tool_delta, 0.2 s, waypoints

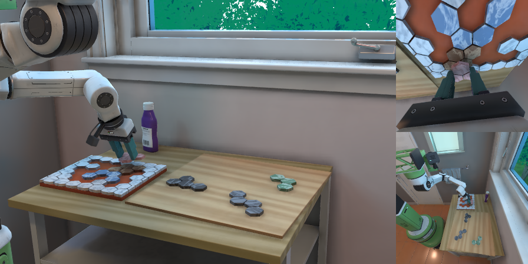R -221 431 1329, 19 88 43, -92 0 40, 37. Base. Camera 496, -1 27 96, 100 2 0

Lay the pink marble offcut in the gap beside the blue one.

R529546486501501501488 B500500500
